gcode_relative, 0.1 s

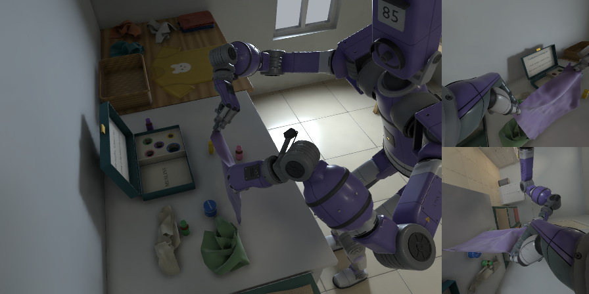R 591 -116 273, 59 33 -74, -37 92 11, 0, tips 13 41 124, 17 52 126, 6 45 63, -10 43 56. L 589 111 271, 1 -35 -94, -98 20 -9, 0, tips 13 -41 126, 17 -51 125, 6 -45 63, -10 -43 55. Base. Camera 745 625 971, -14 -68 -72, -97 26 -5

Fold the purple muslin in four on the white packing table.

T1 G91 G1 X-3.0 Y0.0 Z-6.6 A0.0 B0.0 C0.0 S0.5
T2 G91 G1 X-3.1 Y-0.4 Z-6.7 A0.2 B0.2 C0.0 S0.2
